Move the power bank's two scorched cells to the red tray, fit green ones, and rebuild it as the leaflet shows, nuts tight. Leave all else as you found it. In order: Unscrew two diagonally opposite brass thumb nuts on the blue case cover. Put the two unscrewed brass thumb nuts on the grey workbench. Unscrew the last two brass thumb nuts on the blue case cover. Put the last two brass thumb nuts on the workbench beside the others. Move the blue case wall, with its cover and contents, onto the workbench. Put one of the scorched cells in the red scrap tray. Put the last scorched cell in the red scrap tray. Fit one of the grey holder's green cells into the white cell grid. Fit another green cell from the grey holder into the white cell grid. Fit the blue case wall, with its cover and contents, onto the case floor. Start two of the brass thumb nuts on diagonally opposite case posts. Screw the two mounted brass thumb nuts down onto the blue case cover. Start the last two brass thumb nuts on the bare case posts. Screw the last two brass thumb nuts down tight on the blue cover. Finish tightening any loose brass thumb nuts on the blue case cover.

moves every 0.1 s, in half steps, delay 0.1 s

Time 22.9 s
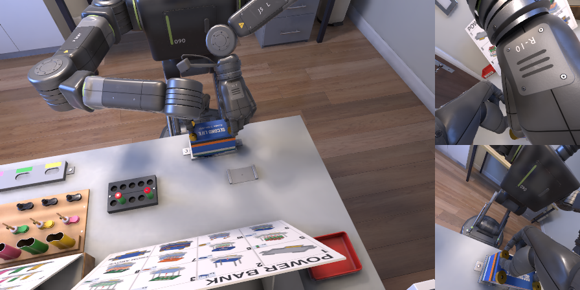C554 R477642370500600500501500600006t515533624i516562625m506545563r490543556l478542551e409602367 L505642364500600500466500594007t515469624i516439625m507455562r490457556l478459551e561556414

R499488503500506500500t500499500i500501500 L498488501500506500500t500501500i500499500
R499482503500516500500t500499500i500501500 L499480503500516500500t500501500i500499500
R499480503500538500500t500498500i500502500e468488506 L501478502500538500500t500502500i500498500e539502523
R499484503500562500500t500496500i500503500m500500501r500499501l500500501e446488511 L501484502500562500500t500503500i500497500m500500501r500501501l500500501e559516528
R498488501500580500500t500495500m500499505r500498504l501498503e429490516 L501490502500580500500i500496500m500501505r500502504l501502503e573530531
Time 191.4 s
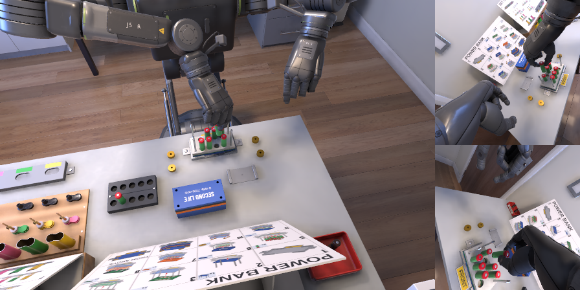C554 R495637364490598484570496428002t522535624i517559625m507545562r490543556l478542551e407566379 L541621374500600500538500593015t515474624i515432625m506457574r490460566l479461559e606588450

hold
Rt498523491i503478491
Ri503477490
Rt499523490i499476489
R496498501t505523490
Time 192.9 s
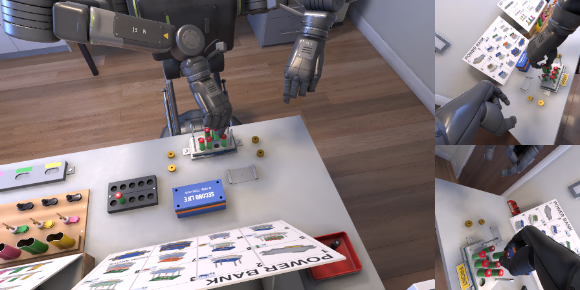C554 R494642364487597479570494429002t518536624i517560625m507545562r490543556l478542551e409567378 L541621374500600500538500593015t515474624i515432625m506457574r490460566l479461559e606588450

R498536501i502478491e511516489
R496524501i502478490
R496510501t501522491i503477490
R498502501
Rt504523491i497476489
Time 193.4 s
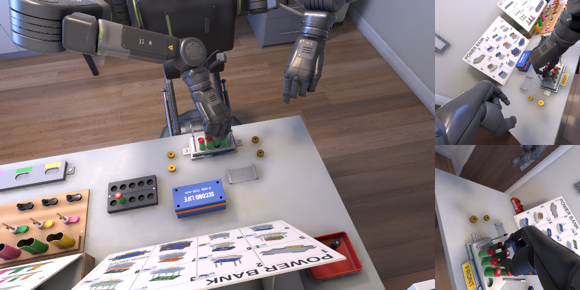C554 R494649364487597479570494429001t514536624i523559625m507545562r490543556l478542551e412571375 L541621374500600500538500593015t515474624i515432625m506457574r490460566l479461559e606587450

Rt507516495i495483493
Rt509509497i496490496
Ri500491497
Rt504512496i501491497
Rt499511497
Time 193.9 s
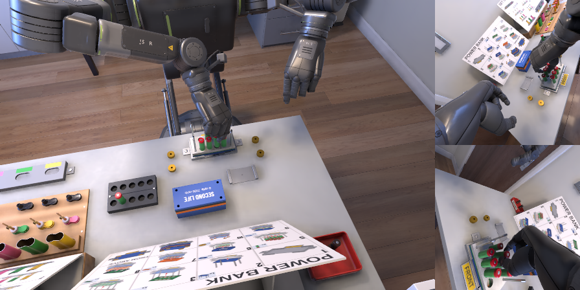C554 R494649364487597479570494429003t520535624i516560625m507545562r490543556l478542551e412571375 L541621374500600500538500593015t515474624i515432625m506457574r490460566l479461559e606587450

hold
Rt498512496i502489496
Ri502488496
Rt499513496
R499498503i502486495
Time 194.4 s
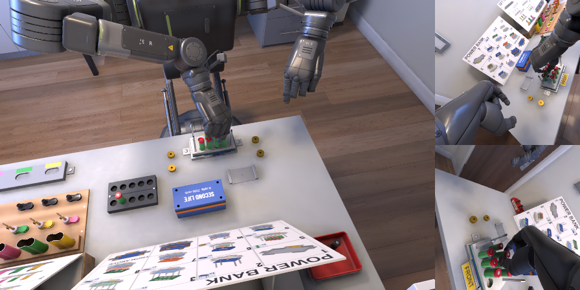C554 R494649364487597479570494429003t518535624i516560625m507545562r490543556l478542551e412571375 L541621374500600500538500593015t515474624i515432625m506457574r490460566l479461559e606587450

Rt498514495
R499502503i502485495
R499504503t499515495
R499506503i503484494
R498506501
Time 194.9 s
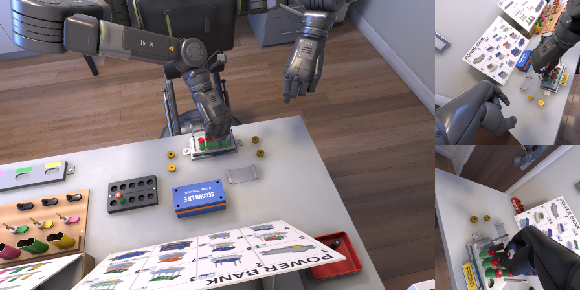C554 R494650364487597479570494429002t517535624i515560625m507545562r490543556l478542551e412571375 L541621374500600500538500593015t515474624i515432625m506457574r490460566l479461559e606587450

R498506501t500516494i503483493
R498506501
Rt500517494i503483493
Rt500518493i503482493
hold
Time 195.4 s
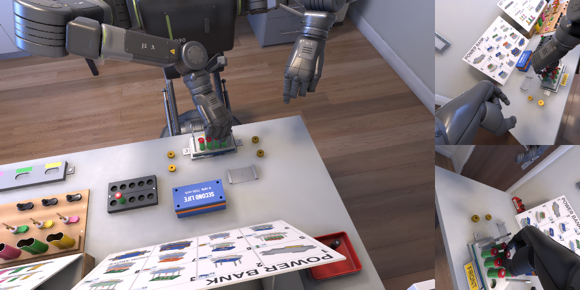C554 R494652364487597479570494429002t516535624i516560625m507545562r490543556l478542551e413572374 L541621374500600500538500593015t515474624i515432625m506457574r490460566l479461559e606587450

Rt501519493
Ri503481493
Ri504480492
Rt501520493
Rt501521492
Ri501479491
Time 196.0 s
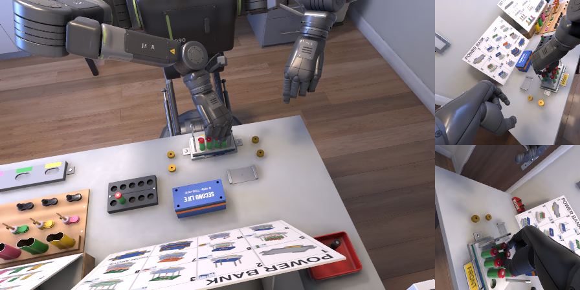C554 R494652364487597479570494429002t516535624i518560625m507545562r490543556l478542551e413572374 L541621374500600500538500593015t515474624i515432625m506457574r490460566l479461559e606587450

Ri501478491
Rt504522492i504478491
Ri504477490
Rt504522491i499477489
Rt507521491i493478489
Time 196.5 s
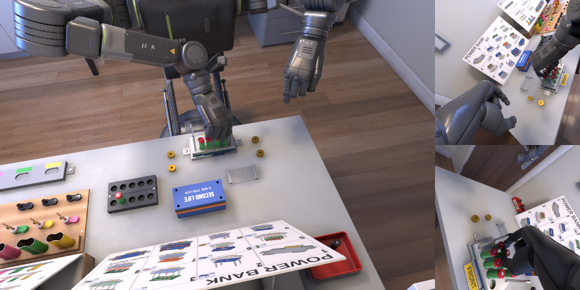C554 R494652364487597479570494429000t512538623i527557625m507545562r490543556l478542551e413572374 L541621374500600500538500593015t515474624i515432625m506457574r490460566l479461559e606587450

Rt507514495i495480491
Rt503505499i502495498
Rt502503499i511500500
Rt501503499i511501500
Rt501501499i505501500
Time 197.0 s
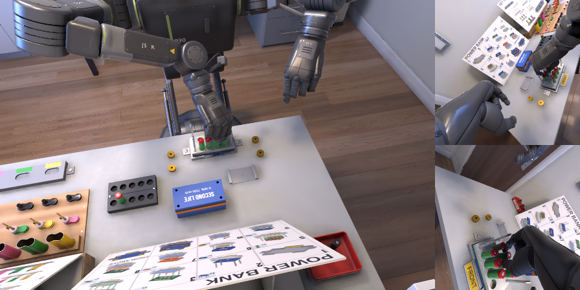C554 R494652364487597479570494429002t511535624i523558625m507545562r490543556l478542551e413572374 L541621374500600500538500593015t515474624i515432625m506457574r490460566l479461559e606587450

Rt500498500i501502500
Rt502494501i498506501m500499504r500498504l501498502
R500496504t502494501i493507501m500499505l501498503
R499496503i493507501m500499505r500499504
Ri495502500m500500504r500500502
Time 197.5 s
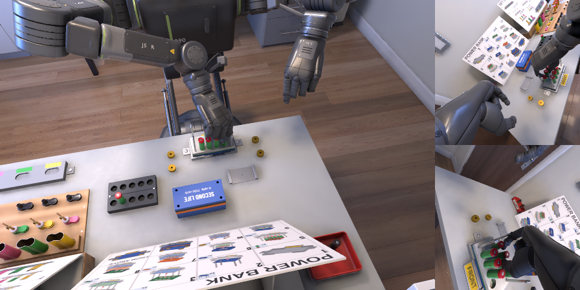C554 R494652364487597479570494429008t513531624i525564626m507544566r490541559l478540553e413572374 L541621374500600500538500593015t515474624i515432625m506457574r490460566l479461559e606587450

R496488501t501499500i496499500m500500505r500500502l500500502
R496466501r500500502
R496442500i498498500m500500503r500500502
R492424497t501499500i498499500r500500502l500500502e476456527
R480420489500506500500m500500502r500500502
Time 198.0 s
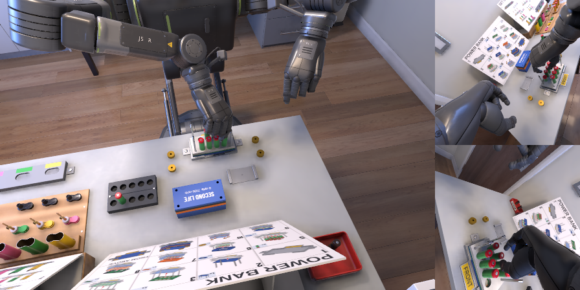C554 R494645364487597479570494429010t514529624i518565626m507544572r490541562l478540556e411569376 L541621374500600500538500593015t515474624i515432625m506457574r490460566l479461559e606587450

R451442468502514499500i498500500r500500502
R423472449502520499500l501500502
R408492438503524497500r500499501e422512516
R406496437503526497500r500499501
R406496439502526499500r500499501l500499501
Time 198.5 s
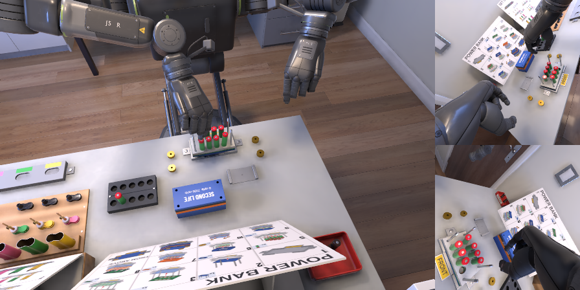C554 R480634354486597482560494420011t515528624i515565626m507544574r490541565l479540559e395565382 L541621374500600500538500593015t515474624i515432625m506457574r490460566l479461559e606587450

R406496439502526499500
R406498439501526497500e441522519
R404500437501526497500e446520522
R406498437501526497500e453518521
R408500438502524499500e458518519
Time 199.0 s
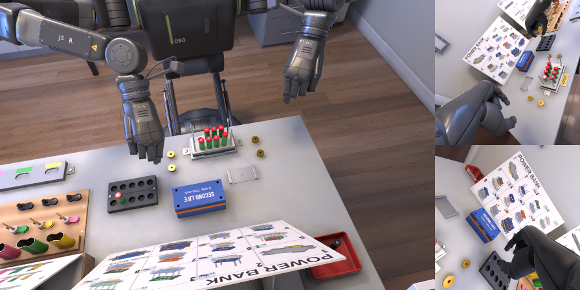C554 R455633338485598488539495408011t515528624i515565626m507544574r490540566l478539560e378571387 L541621374500600500538500593015t515474624i515432625m506457574r490460566l479461559e606587451

R408500438500524500500
R420508446499522498500
R449528469499514498500
R480536489500506500500
R496524500
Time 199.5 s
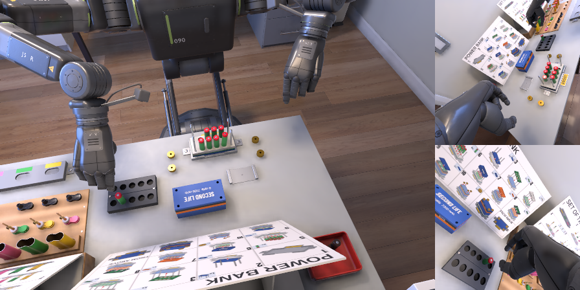C554 R435636324484598492521495402011t515528624i515565626m507544574r490540566l478539560e369577391 L540621374500600500538500593015t515474624i515432625m506457574r490460566l479461559e606587451

R501506502
hold
hold
hold
hold
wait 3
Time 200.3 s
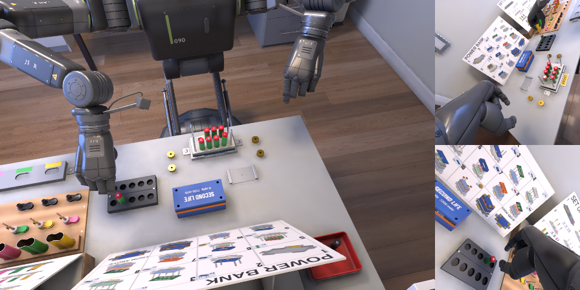C554 R434640323484598492520496402011t515528624i515565626m507544574r490540566l478539560e369578390 L540621374500600500538500593015t515474624i515432625m506457574r490460566l479461559e606587451

hold
R496516500
R493534499e502508495
R494546500
R497542499
R498536501e496528491
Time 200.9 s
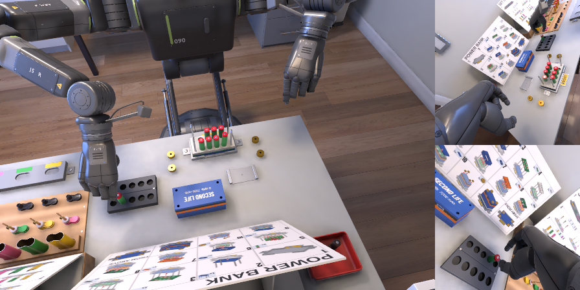C554 R433647323484598492520496402011t515528624i515565626m507544574r490540566l478539560e369580389 L540621374500600500538500593015t515474624i515432625m506457574r490460566l479461559e606587450

R498530501e494532491
R499526503e495526493
R499524503
R499514503
hold
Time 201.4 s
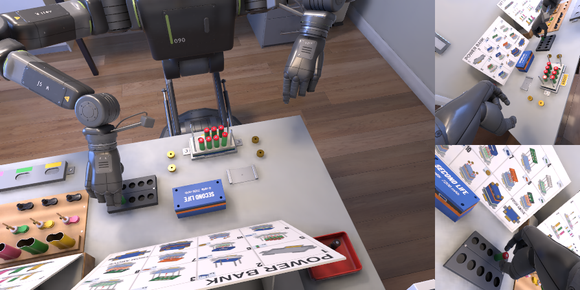C554 R433655323484598492520496402011t515528624i515565626m507544574r490540566l478539560e368586387 L540621374500600500538500593015t515474624i515432625m506457574r490460566l479461559e606587451

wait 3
Rt500502500i500496500
Rt500505500i500494500
Ri501493499
Rt500504500i501493499
hold
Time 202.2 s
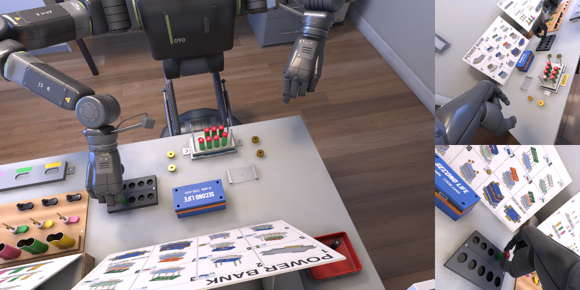C554 R433655323484598492520496402005t515532624i515560626m507544574r490540566l478539560e368586387 L540621374500600500538500593015t515474624i515432625m506457574r490460566l479461559e606587451

Rt501512496i502488496m500500498r500500498l501501498
Rt502520493i503481492m500500497r500500497
Rt503523491i504479490m500500497r500500497l501501497
Rt502523491i504478490m500500497r500500497
R500500500t502524491i504478490m500500497r500500497l500500498
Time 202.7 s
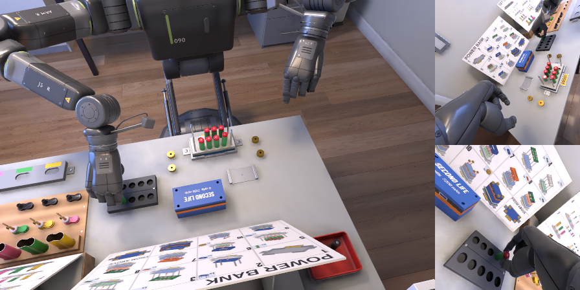C554 R433655323484598492520496402003t515533624i516557625m507544571r490540563l479540557e368586387 L540621374500600500538500593015t515474624i515432625m506457574r490460566l479461559e606587451

Ri504477490m500500497r500500497l500500498
R501500502t504524491m500500497r500500497l500500498
R499498503t505524490i503476489m500500497r500501497l500501498
R499486503m500500497l500501498
R499468503t505525490m500500497r500501498l500501498
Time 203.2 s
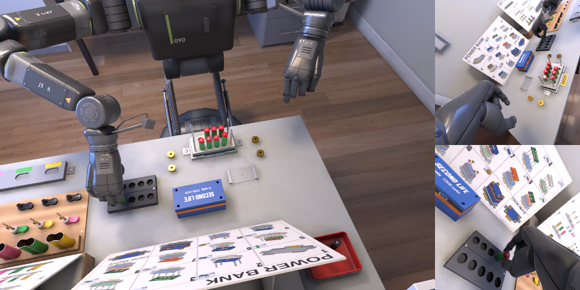C554 R433656323484598492520496402002t514533624i516557625m507544567r490540559l478540554e368586387 L540621374500600500538500593015t515474624i515432625m506457574r490460566l479461559e606587451

R499446503
R499430503m500501498r500501499l500501498
R498418501e500464515
R501410502
R514412514500496500500t506524490r500501499
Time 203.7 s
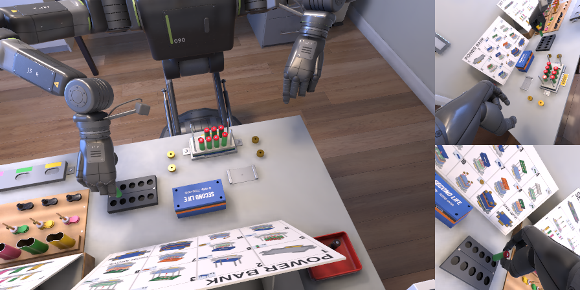C554 R433642323484598492520495402002t514534624i518558625m507545563r490542557l478542551e367581390 L540621374500600500538500593015t515474624i515432625m506457574r490460566l479461559e606587451

R528422527500492500500
R551452551500484500500
R569484569500476500500e514480498
R579498578500472500500e523480493
R581500579500472500500e530480488
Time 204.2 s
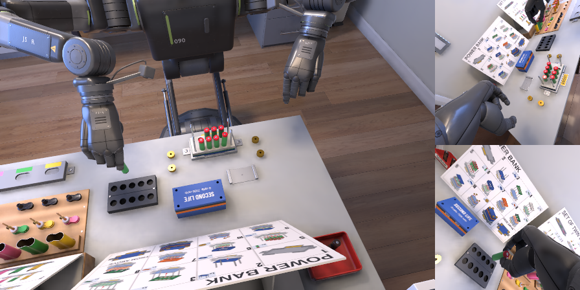C554 R443627332485598490531495405002t516534624i518558625m507545563r490543556l478542550e369574392 L540621374500600500538500593015t515474624i515432625m506457574r490460566l479461559e606588450

R581498577500474500500e535478486
R579500578502474499500e541478484
R579498578502472499500e547478483
R580500580500472500500e551478482
R580500580500472500500e557478481
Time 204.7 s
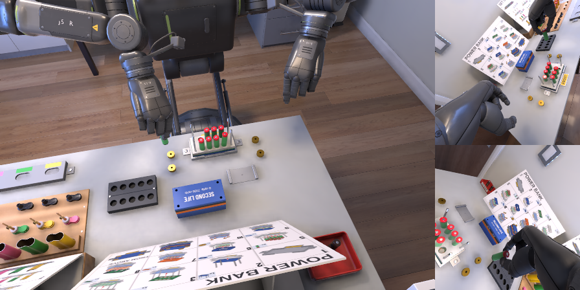C554 R464627352487598487553496415002t516534624i518558626m507545563r490543556l478542550e379568388 L540621374500600500538500593015t515474624i515432625m506457574r490460566l479461559e606587450

R577502575502474499500e560478482
R561518560502480499500
R538536541499486498500
R516542519
R503540507
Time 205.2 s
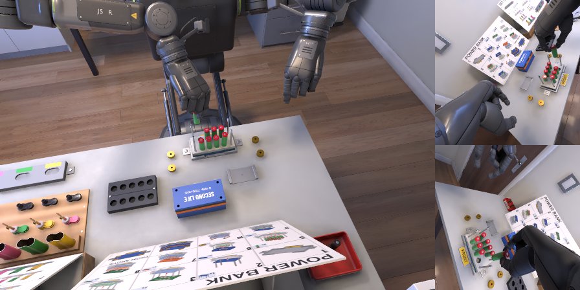C554 R482631369490598484569496428002t516534624i518558626m507545563r490543556l478542550e393565383 L541621374500600500538500593015t515474624i515432625m506457574r490460566l479461559e606587450

R498524501502500499500
Rt506524490
hold
hold
hold
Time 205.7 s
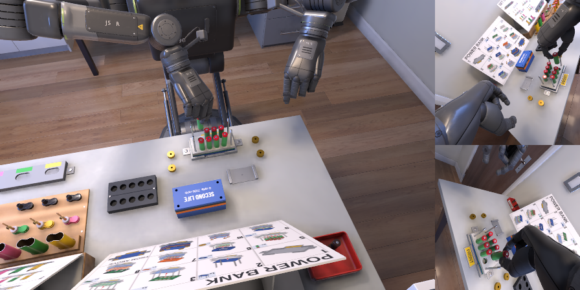C554 R483637369491598485570496429003t518534624i518558626m507545563r490543556l478542550e395568381 L541621374500600500538500593015t515474624i515432625m506457574r490460566l479461559e606587450

R496498501
Rt501524491
hold
hold
R494512500497500503500
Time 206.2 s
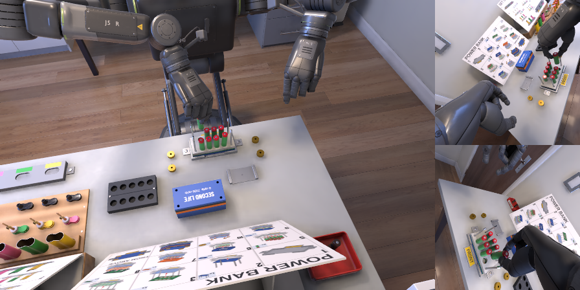C554 R483637370491598485570496429003t519534624i518558625m507545563r490543556l478542550e395568381 L541621374500600500538500593015t515474624i515432625m506457574r490460566l479461559e606588450

R490528497494500507500
R493540499
R496542500e514516488
R496540501498500501500
R497532503
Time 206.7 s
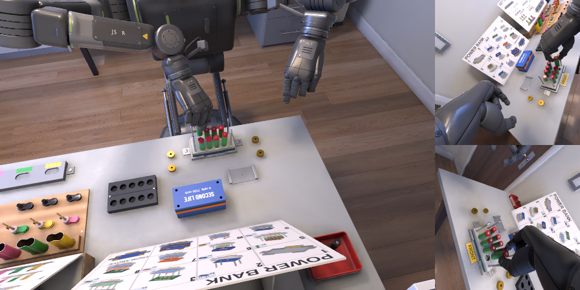C554 R482644369488598483570496429003t519534624i518558626m507545563r490543556l478542550e397570378 L541621374500600500538500593015t515474624i515432625m506457574r490460566l479461559e606587450

R499518503
R498504501
R498498501t500524490
hold
hold
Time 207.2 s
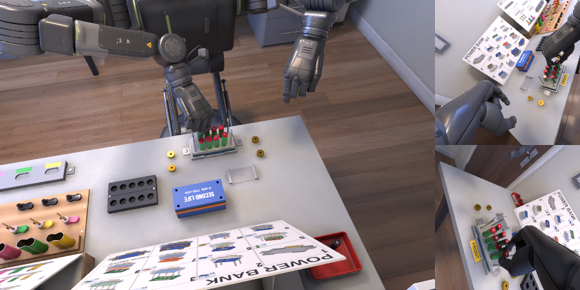C554 R482649369487598482570496429003t519534624i518558626m507545563r490543556l478542550e399573377 L541621374500600500538500593015t515474624i515432625m506457574r490460566l479461559e606587450

hold
hold
hold
hold
R500498500
R503500501
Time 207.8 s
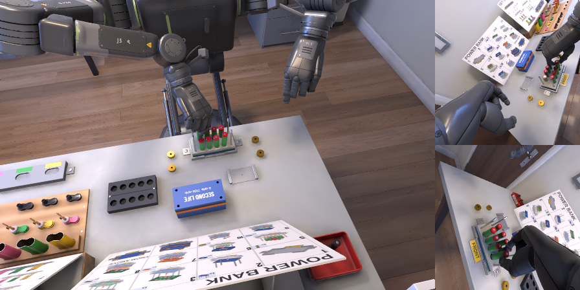C554 R482649369487598482570496429002t518534624i518558626m507545563r490543556l478542550e399573377 L541621374500600500538500593015t515474624i515432625m506457574r490460566l479461559e606587450

R501502502
R499504503
R498506501
R498508501
R498506501
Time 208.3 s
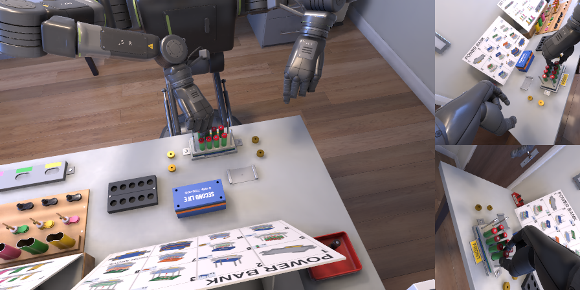C554 R482650369487598482570496429002t518534624i518558626m507545563r490543556l478542550e400574376 L541621374500600500538500593015t515474624i515432625m506457574r490460566l479461559e606587450

R498504501
hold
R496500501
hold
hold
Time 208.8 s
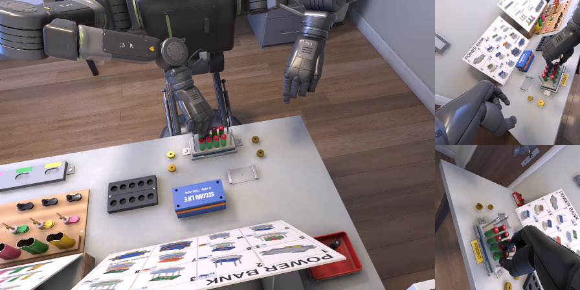C554 R482652369487598482570496429002t517534624i518558626m507545563r490543556l478542550e400575376 L541621374500600500538500593015t515474624i515432625m506457574r490460566l479461559e606587450

hold
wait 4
Rt501512496i501487495
Rt500501500i500499500
R498496501t500499500i500501500
Rt500499500i500501500
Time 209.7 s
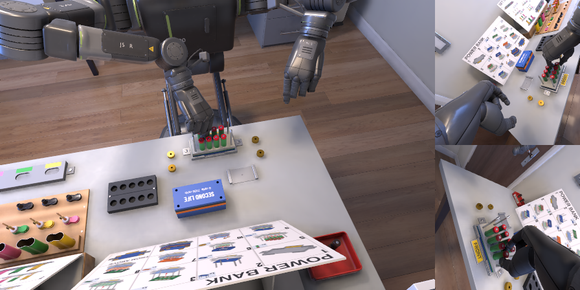C554 R482652369487598482570496429005t517532624i518559626m507545563r490543556l478542550e400575376 L541621374500600500538500593015t515474624i515432625m506457574r490460566l479461559e606587450

Rt500499500i500502500
Rt500498500i500502500
Rt499496500i499505500m500499504r500500503l500499503
Rt498497500m500499506r500499504
Ri498503499m500500506r500498507l501498506
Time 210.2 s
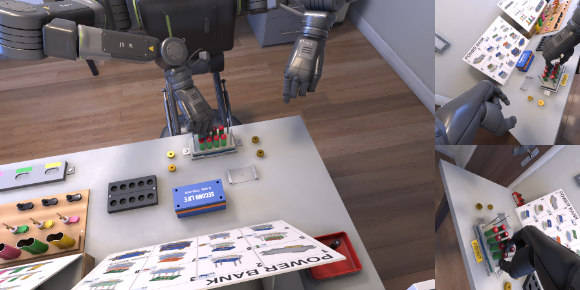C554 R482651369487598482570496429010t517529624i517564626m507544565r490542558l478541552e400575376 L541621374500600500538500593015t515474624i515432625m506457574r490460566l479461559e606587450

Rt499500500m499500506l501499503
Rm499499505r500500503l501498503
Rr500500502l501499503
R499496503m500500502r500500502
Rl500500502
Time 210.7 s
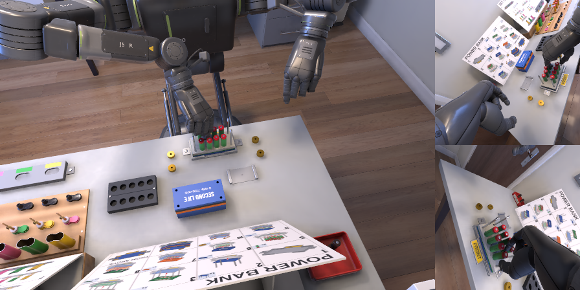C554 R482651369487598482570496429011t516528624i516566625m506543573r490541564l479539558e400575376 L541621374500600500538500593015t515474624i515432625m506457574r490460566l479461559e606587450

R498484501r500500502
R498462501
R497438499
R499420496500502500500e481454529
R498426475502510499500e489460526
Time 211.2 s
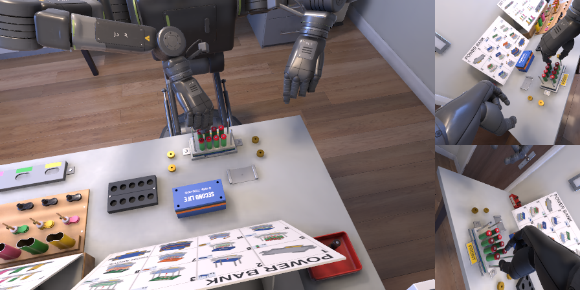C554 R482642368487598482570496429011t516528624i516566625m506543574r490541566l479539559e398571378 L541621374500600500538500593015t515474624i515432625m506457574r490460566l479461559e606587450

R501450437502524499500e502480510
R501476407503532501500e522498496
R502492393503536501500e532506487
R502496392503538501500
R502496392501540502500
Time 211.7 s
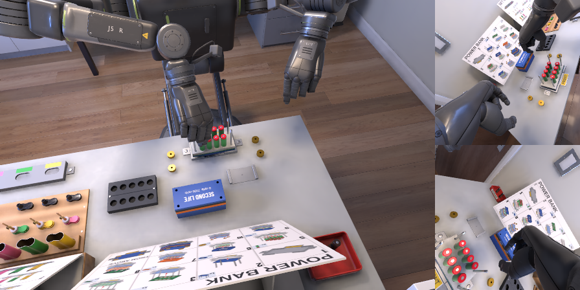C554 R483633348483598488550498414011t515528624i516566625m506543574r490541566l479539559e400566380 L541621374500600500538500593015t515474624i515432625m506457574r490460566l479461559e606588450

R502498393500538500500
R501500394500538500500e558516483
R501512416500530500500
R499530455500516500500
R498534484498506501500
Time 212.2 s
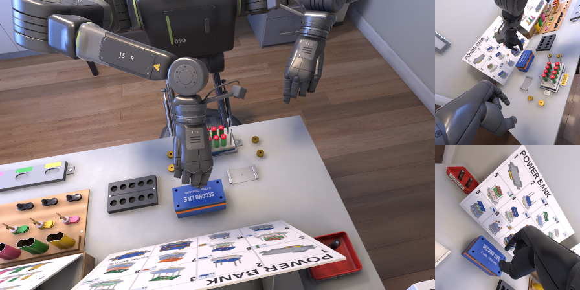C554 R484635323480598496522501402011t515528624i515566625m506543574r490541566l479539559e413571375 L541621374500600500538500593015t515474624i515432625m506457574r490460566l479461559e606588450

hold
R499502503
hold
hold
Rt500499500i500501501m500500501
Rt499491502i500511503m500501512
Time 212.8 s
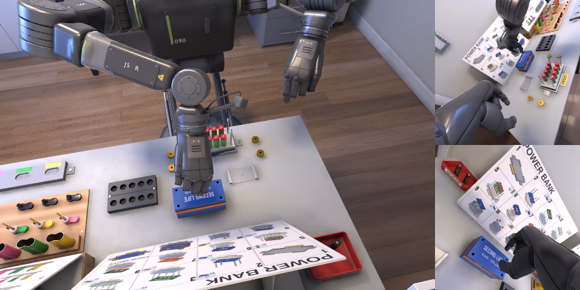C554 R483639322479598496520500402011t515528624i515566625m506543574r490541566l479539559e414573374 L541621374500600500538500593015t515474624i515432625m506457574r490460566l479461559e606587450

Rt499476502i503524502m499512533
Rt500466499i506532498m498539546
Rt501470497i507527497m500558536
Ri505516497m501545516
Rm502527502
